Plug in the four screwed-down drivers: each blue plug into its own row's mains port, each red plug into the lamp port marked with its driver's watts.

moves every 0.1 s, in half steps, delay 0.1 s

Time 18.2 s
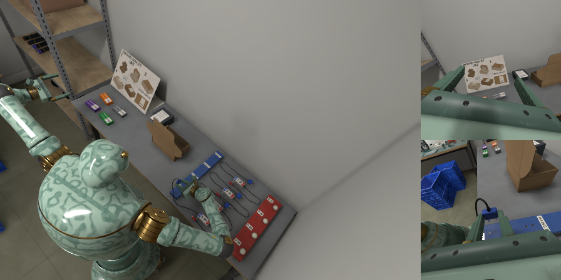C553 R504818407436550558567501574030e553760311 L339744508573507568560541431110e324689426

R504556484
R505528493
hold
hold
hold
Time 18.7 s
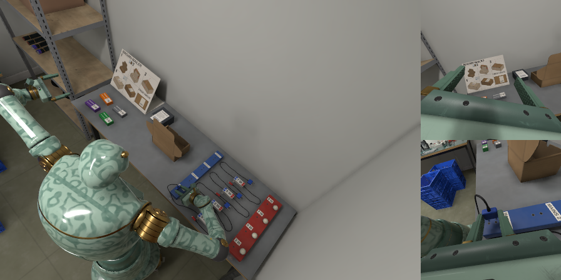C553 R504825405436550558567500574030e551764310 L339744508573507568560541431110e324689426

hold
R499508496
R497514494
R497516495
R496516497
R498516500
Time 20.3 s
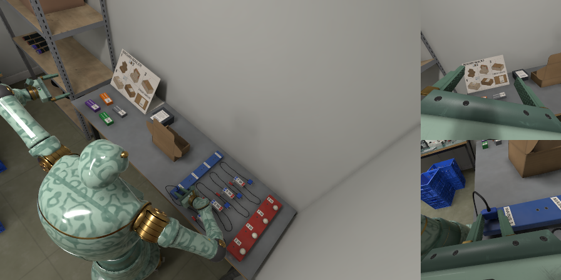C553 R504832405436550559567500574030e548768311 L339744508573507568560541431110e324689426

R500532500497500495500
R500536500
R500532500
R498532500495500493500
R502502502500500500500
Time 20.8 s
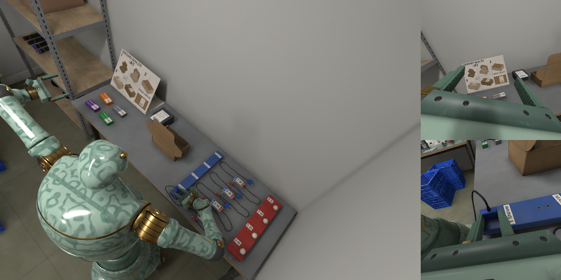C553 R504833405435549559567500574030e547769311 L338744508573507568560541431110e324689426

hold
hold
hold
hold
R502502502500500500513
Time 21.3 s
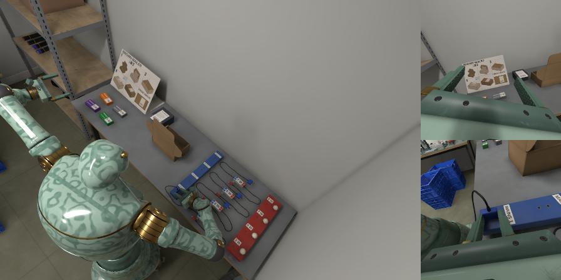C553 R504833405435548559567500574030e547769311 L339744508573507568560541431110e324689426

hold
hold
hold
R503494496
R516478484
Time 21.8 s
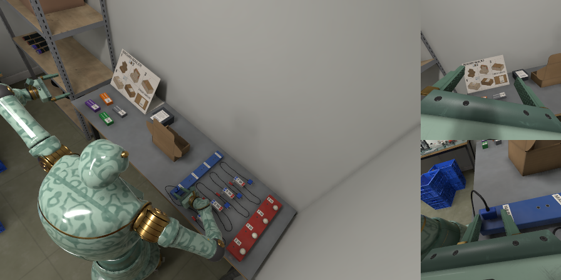C553 R504833405435548559567500574043e548769311 L339744508573507568560541431110e324689426

R530466474497500495500
R541464469486500486500
R546468474475502476500
R555474483472502472500
R560480488470502472500
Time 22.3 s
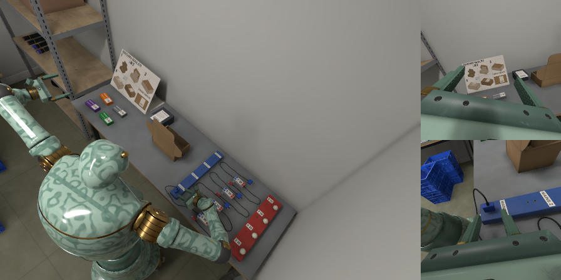C553 R513826399442562553568501573043e554755307 L339744508573507568560541431110e324689426

R564484491470502472500
R566484491470504472500
R566484491472504472500
R568484491470502472500
R568488493470502472500
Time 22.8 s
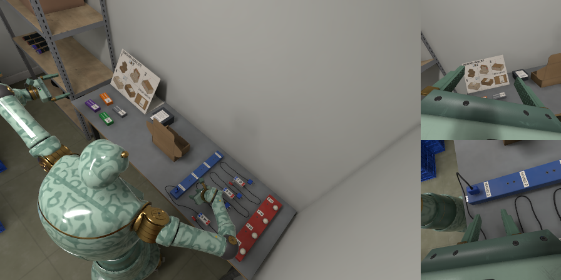C553 R530822397462586534570502571043e557747311 L339744508573507568560541431110e324689426

R568492493470502470500
R568498491470502470500
R568500489470502472500
R568506489472502472500
R568510489472502472500
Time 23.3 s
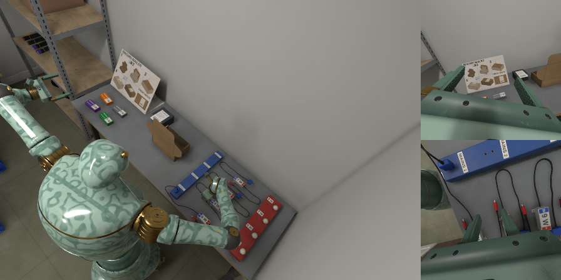C553 R548820395487599510572502569043e559744321 L339744508573507568560541431110e324689426

R566514491470500472500
R566518491470500472500
R564520491470502472500
R564520489470502472500
R564518489470500472500
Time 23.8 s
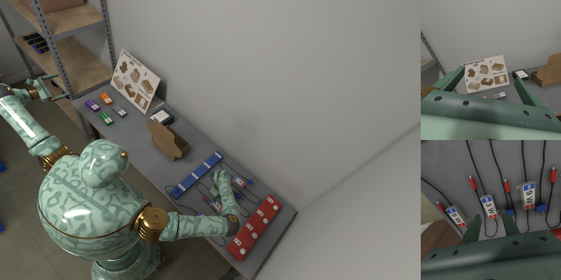C553 R566824392512598484574501567043e558744335 L339744508573507568560541431110e324689426

R564518491470500472500
R562518490473500474500
R553514493479500479500
R531510494487500488500
hold
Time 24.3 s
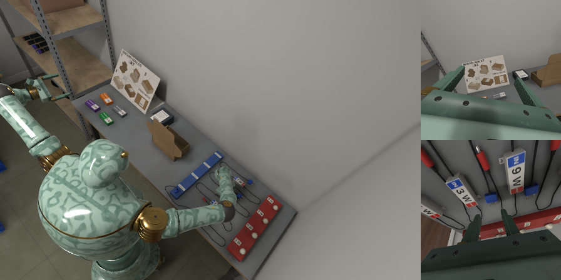C553 R581828390533587463575500566043e554746348 L339744508573507568560541431110e324689426

hold
R498500500
hold
hold
R500522500
R498554500500502500500
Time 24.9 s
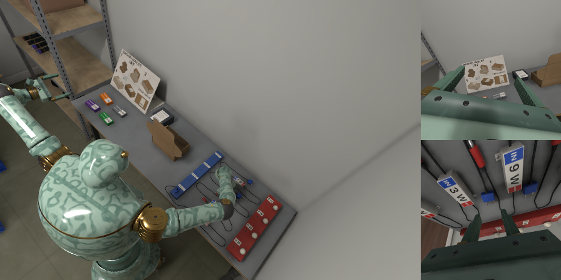C553 R582829390533587463575500567043e554747348 L339744508573507568560541431110e324689426

R496564499
R498554502
R500532500
R500518500
hold
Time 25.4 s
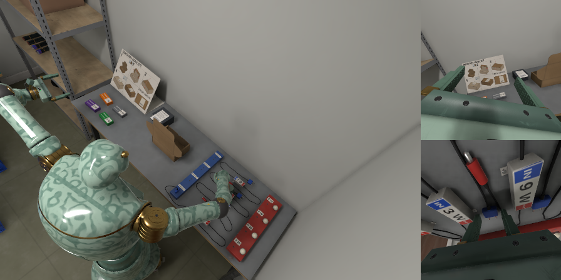C553 R581842390533587462575500566043e549754352 L339744508573507568560541431110e324689426

hold
R500500498500500500460
R500500498500500500460
R500500498500500500461
hold
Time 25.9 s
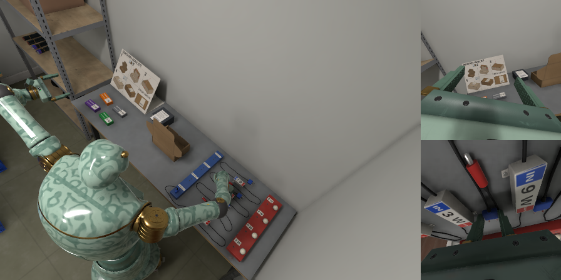C553 R581842390533587462575500566031e549755352 L339744508573507568560541431110e324689426

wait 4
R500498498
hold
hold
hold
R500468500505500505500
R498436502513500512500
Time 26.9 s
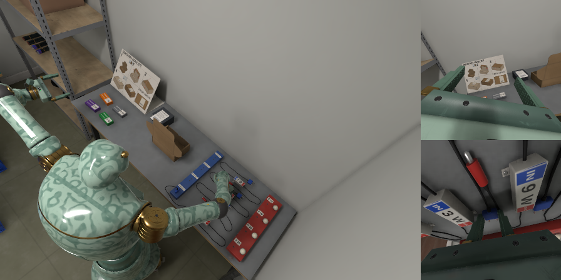C553 R581842390533587462575500566031e551753351 L339744508573507568560541431110e324689426

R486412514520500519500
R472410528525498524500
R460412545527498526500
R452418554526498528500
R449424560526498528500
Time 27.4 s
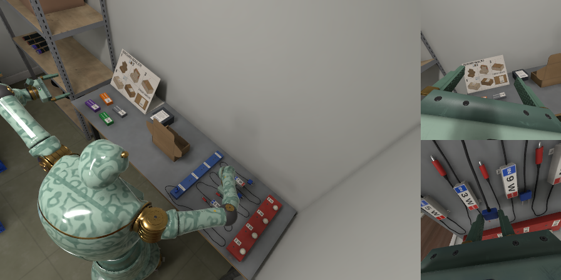C553 R575820397516597481574501567031e557741340 L339744508573507568560541431110e324689426

R449424560526498528500
R449424560526498528500
R448424557527498526500
R446428557529498526500
R445430559529498526500
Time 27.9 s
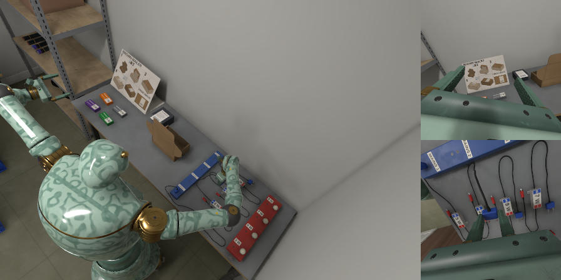C553 R562801412493600504572502569031e558737338 L339744508573507568560541431110e324689426

R440438558526496528500
R433444559527496526500
R427454559527498526500
R423460558529498526500
R419468558528498528500
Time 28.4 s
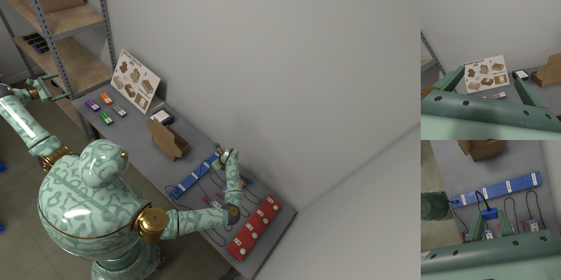C553 R545786427470592527570503571031e558739340 L339744508573507568560541431110e324689426

R420478554528498528500
R428512537527498526500
R442548514529498526500
R461580491529498526500
R477596475529498526500
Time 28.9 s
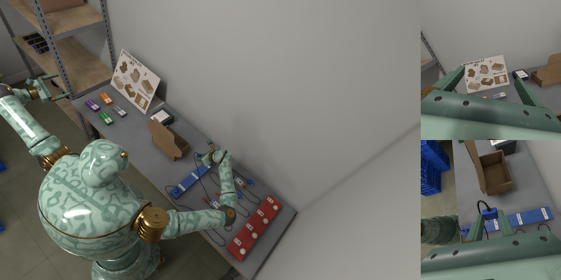C553 R526789437449573546568502573031e555752337 L339744508573507568560541431110e324689426

R485604466527498526500
R487606466525498524500
R490606468518498517500
R492600471509498509500
R497580477
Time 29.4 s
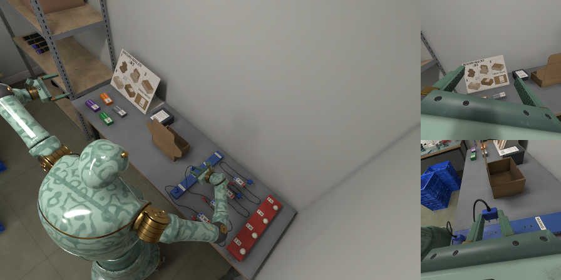C553 R523815429436551558567500574031e548770327 L339744508573507568560541431110e324689426

R502556484
R505528493
R503510496500500500500
hold
hold
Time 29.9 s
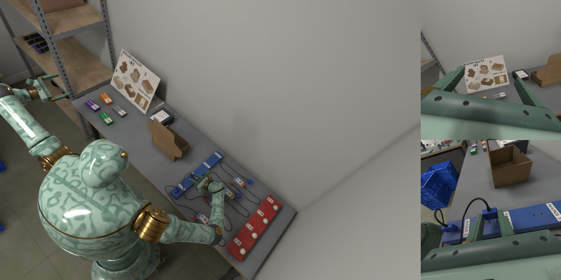C553 R524826426435550558567500575031e546773328 L339744508573507568560541431110e324689426

hold
R500498500
hold
R500496502
hold
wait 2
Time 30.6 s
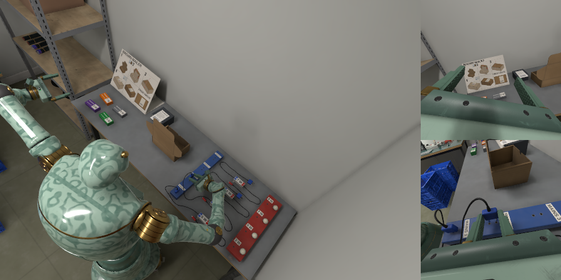C553 R524825427435550558567500574031e546773328 L339744508573507568560541431110e324689426

R496508497503500505500
R497516495507502507500
R497518495
R498516498
R498514500
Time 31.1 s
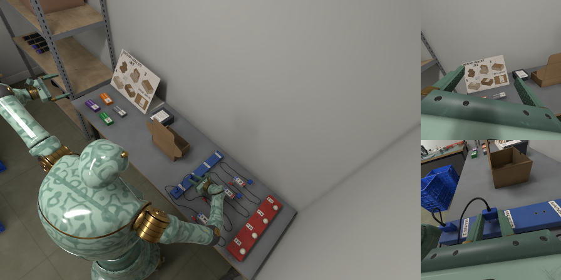C553 R523828426434546560567500574031e544776328 L339744508573507568560541431110e324689426

R500514500
hold
R500506498500500500500
hold
hold
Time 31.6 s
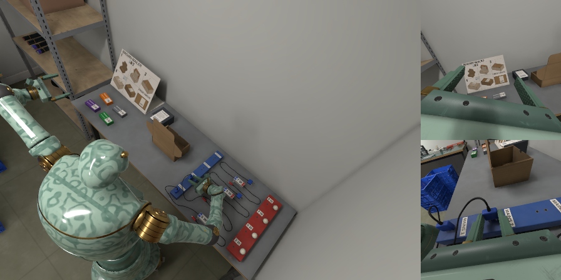C553 R523830426434545560567499574031e543776328 L339744508573507568560541431110e324689426

R498514500
R498524500496500497500
R498528500
R498530500497500495500
R498538500
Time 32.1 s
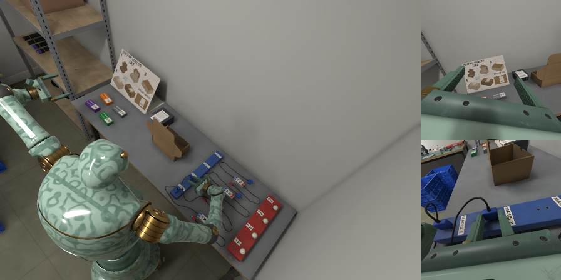C553 R523833426434545560567499574031e542778330 L339744508573507568560541431110e324689426

R498540500495500495500
hold
R498540500
R503502505500500500500
hold
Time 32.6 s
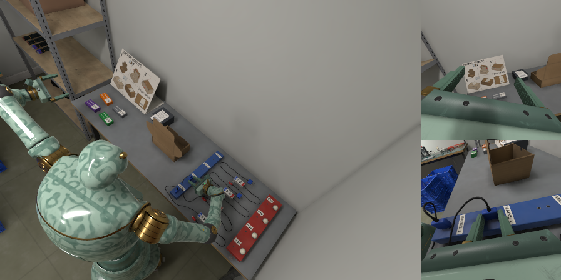C553 R523833426433544560567500574031e541778330 L338744508573507568560541431110e324689426

R501502504
hold
hold
R501502504500502500513
hold
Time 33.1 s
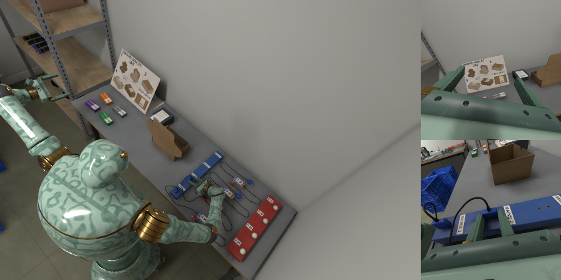C553 R523833426433544560567500574044e541778330 L339744508573507568560541431110e324689426

R500500502500500500500
hold
R505494495
R516482486
R525474477495500493500
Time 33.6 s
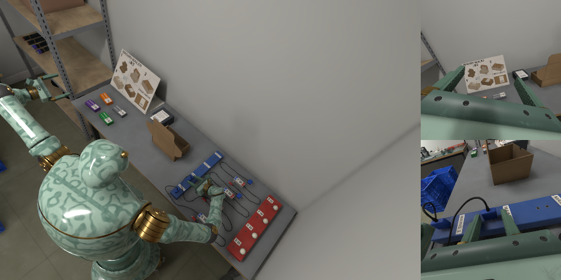C553 R525832426433544560567500574044e542777329 L339744508573507568560541431110e324689426

R532474470486500484500
R533476468477500475500
R533478466474500472500
R533480466474498472500
R533482464474498472500
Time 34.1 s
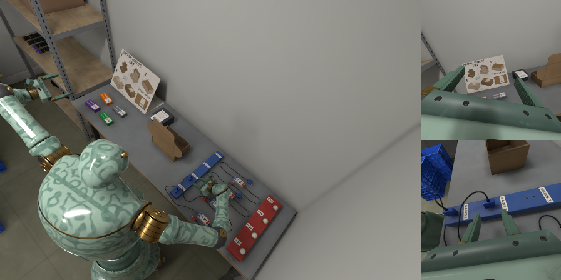C553 R533826418445567550567500574044e551765323 L339744508573507568560541431110e324689426

R533482462474498470500
R534482460476500470500
R536482460476500470500
R536484460474500472500
R536486460474498472500
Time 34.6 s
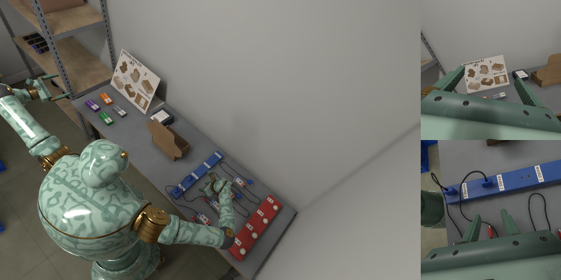C553 R542822408465588532566499575044e556753320 L339744508573507568560541431110e324689426

R538488459474498472500
R538492457474500472500
R538494457474500470500
R538498457474498470500
R538502457474498472500
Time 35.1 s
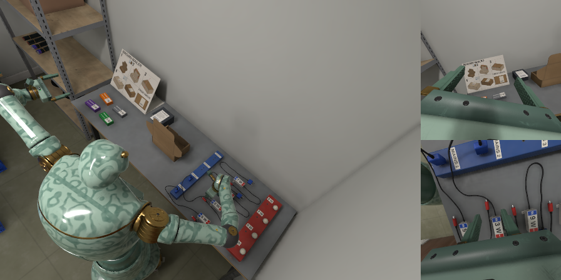C553 R552820397490599510565499576044e558747321 L339744508573507568560541431110e324689426

R538506455474500472500
R538508457474500470500
R536510457474500470500
R536510459474498472500
R538510459474498472500
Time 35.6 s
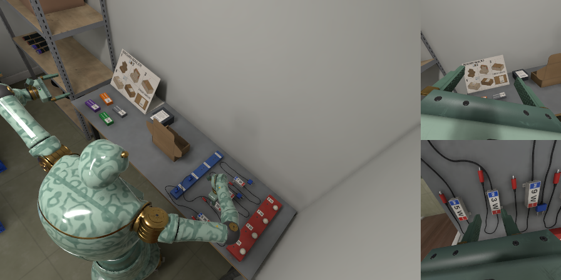C553 R562822386516598488565499576044e558745324 L339744508573507568560541431110e324689426

R538510459474500470500
R536508459476500472500
R534508458477500475500
R529506466483500479500e500492516
R517504482
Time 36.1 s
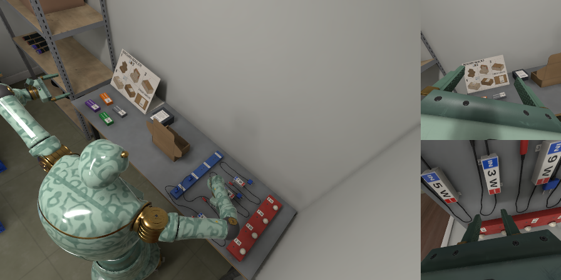C553 R572825375537587469565500576044e558744328 L339744508573507568560541431110e324689426

hold
R498500498498500500500
hold
R500500500
B501500500
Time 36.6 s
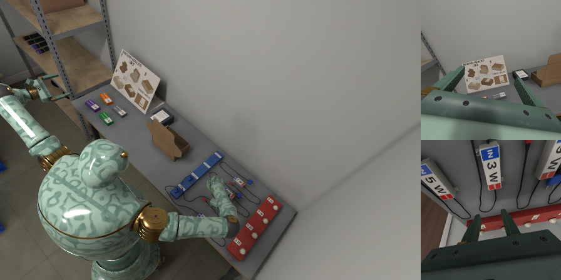C553 R572825375539586467564500576044e558744329 L339744508573507568560541431110e324689426

B504499500
B508498500
B513497500
B517496500
B521495500
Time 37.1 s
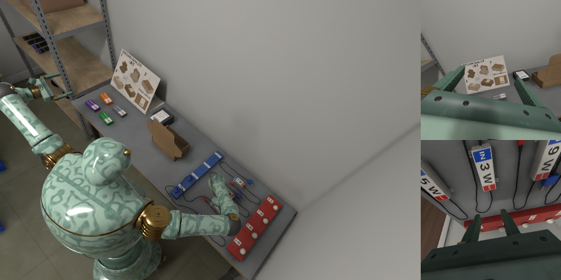C553 R576825378539586467564500576044e562744332 L342744512573507568560541431110e327689430

B525495500
B528494500
B529494500
B531493500
B532493500
